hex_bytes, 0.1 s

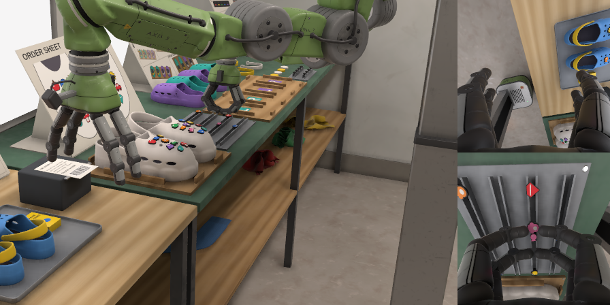R 4 591 1849, -4 99 -13, 94 0 -33, 12, tips 18 -14 131, 18 14 131, -18 8 128, -18 -8 128. L -201 399 971, 0 100 0, -83 0 56, 126, tips 18 74 147, 18 -74 147, -18 -74 147, -18 74 147. Base. Camera 626, 2 36 93, 100 -4 0

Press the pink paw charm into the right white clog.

70A80B78E8147F07C6FFF80080E8038007F38028007EE7FC8008157FD800800800800800800000800800800800800800800800800800800800800800800
